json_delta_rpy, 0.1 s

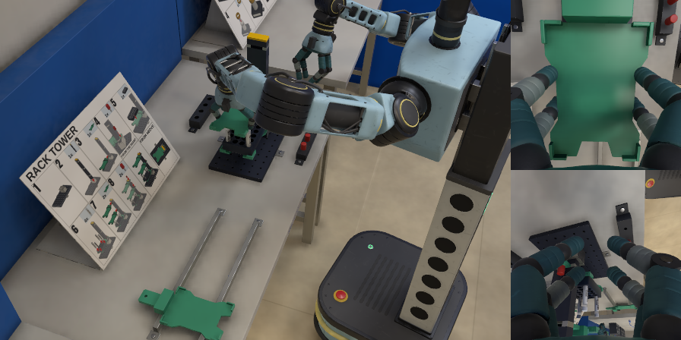R 422 -88 155, 3 37 -93, -100 8 0, 22, tips 19 -19 131, 19 19 131, -19 20 131, -19 -20 131. L 475 212 189, 7 -31 -95, -98 -22 0, 72, tips 18 44 131, 19 -44 131, -19 -42 131, -19 41 131. Base. Camera -171 1162 1117, 38 -61 -70, -85 -53 0

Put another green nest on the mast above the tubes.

{"left": {"position": {"x": 0.6, "y": -4.4, "z": 0.5}, "rotation": {"roll": -0.3, "pitch": -0.2, "yaw": 0.0}, "grip": 0.51}}
